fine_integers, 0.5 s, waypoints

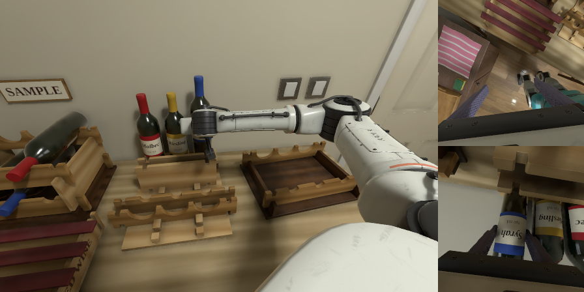R 631 -431 178, 71 -49 -50, 57 82 0, 75. L 321 300 358, 0 0 -100, 0 -100 0, 128. Base. Head -43 34. Camera 136 -61 511, 60 -56 -56, -68 -73 0
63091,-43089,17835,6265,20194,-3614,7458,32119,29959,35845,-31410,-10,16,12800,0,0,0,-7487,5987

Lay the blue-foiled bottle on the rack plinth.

61480,-44810,18978,9152,19314,-1897,6457,31990,30035,35859,-31418,-10,-7,12800,-11,-2,-4,-7481,5987
